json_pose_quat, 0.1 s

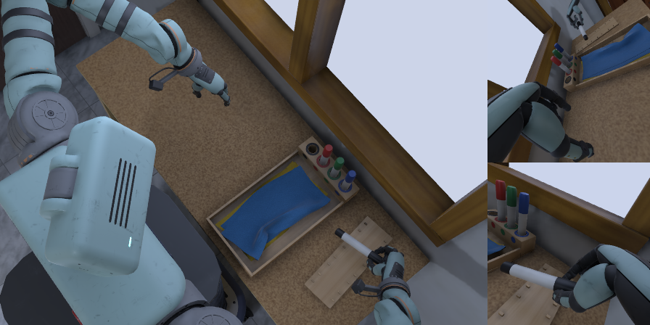R 461 -296 83, -3 46 -89, 98 19 6, 7, tips 13 26 104, 13 54 105, 6 37 53. L 396 205 173, 0 0 -100, -55 84 0, 37, tips 12 -6 105, 13 -73 106, 5 -36 62. Base. Camera 95 -282 1352, 21 26 -94, 78 -63 0
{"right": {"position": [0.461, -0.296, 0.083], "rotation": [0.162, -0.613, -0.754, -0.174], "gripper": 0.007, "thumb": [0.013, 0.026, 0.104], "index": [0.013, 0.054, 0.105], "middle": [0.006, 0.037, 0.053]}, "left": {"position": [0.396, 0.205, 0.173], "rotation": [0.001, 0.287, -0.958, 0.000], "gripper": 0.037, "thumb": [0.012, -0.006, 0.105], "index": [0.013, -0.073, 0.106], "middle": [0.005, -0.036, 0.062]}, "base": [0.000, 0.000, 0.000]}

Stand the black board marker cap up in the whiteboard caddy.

{"right": {"position": [0.460, -0.284, 0.098], "rotation": [0.126, -0.605, -0.772, -0.149], "gripper": 0.000, "thumb": [0.014, 0.035, 0.101], "index": [0.015, 0.046, 0.102], "middle": [0.006, 0.038, 0.053]}, "left": {"position": [0.396, 0.204, 0.173], "thumb": [0.013, -0.006, 0.105], "middle": [0.006, -0.036, 0.063]}}
